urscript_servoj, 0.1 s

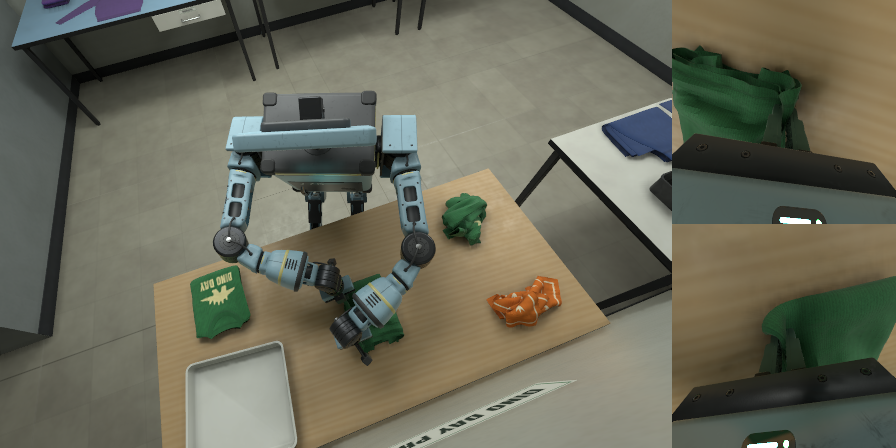R joints 111 6 -103 87 -94 65 -121, 462 76 21, -1 20 -98, -38 90 19, 7. L joints 108 13 -95 60 -98 88 70, 602 133 20, -7 16 -98, 38 -91 -18, 8. Torso joints 395. Base. Camera 774 148 1131, -48 -10 -87, -7 100 -7
servoj([1.9400, 0.1007, -1.7951, 1.5189, -1.6374, 1.1338, -2.1062]) # right
rq_move(238) # right
servoj([1.8810, 0.2355, -1.6568, 1.0460, -1.7125, 1.5437, 1.2274]) # left
rq_move(236) # left
set_torso([0.395])
set_base([0.000, 0.000, 0.0000])

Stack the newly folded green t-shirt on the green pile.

servoj([1.9614, 0.1054, -1.7804, 1.5407, -1.6225, 1.1522, -2.0957]) # right
rq_move(240) # right
servoj([1.9000, 0.2481, -1.6498, 1.0689, -1.7047, 1.5640, 1.2349]) # left
rq_move(245) # left
set_base([0.000, 0.000, -0.0002])
